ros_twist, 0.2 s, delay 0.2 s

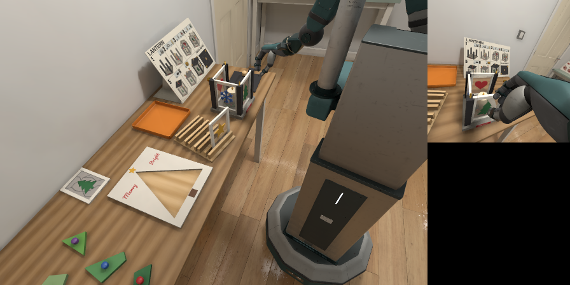R 58 453 1040, -33 30 -90, 52 85 9, 22, tips 15 28 124, 21 65 125, 4 65 125. Base. Camera -714 61 1567, 50 45 -74, 59 -80 -9

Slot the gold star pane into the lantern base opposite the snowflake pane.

twist: {linear: {x: 0.000, y: 0.000, z: 0.000}, angular: {x: 0.00, y: 0.00, z: 0.00}}
gripper: {position: 0.022}
thumb: {thumb_x: 0.000, thumb_y: 0.000, thumb_z: 0.000}
index: {index_x: 0.000, index_y: 0.000, index_z: 0.000}
middle: {middle_x: 0.000, middle_y: 0.000, middle_z: 0.000}
cmd_vel: {linear: {x: 0.000, y: 0.000}, angular: {z: 0.00}}
